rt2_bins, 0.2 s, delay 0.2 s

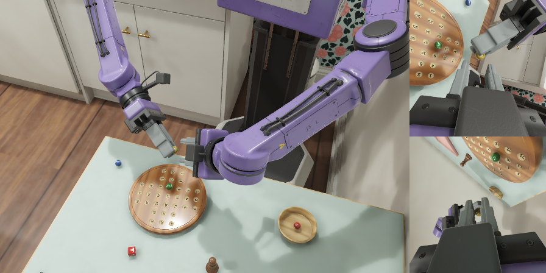R 613 -29 109, 38 85 -36, -63 -4 -78, 15. L 601 12 117, -25 -70 -67, -73 -31 61, 30. Camera 1007 275 778, -55 -30 -78, -48 88 0

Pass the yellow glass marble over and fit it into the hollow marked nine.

0 128 128 128 128 128 128 225 128 127 128 128 128 128 174
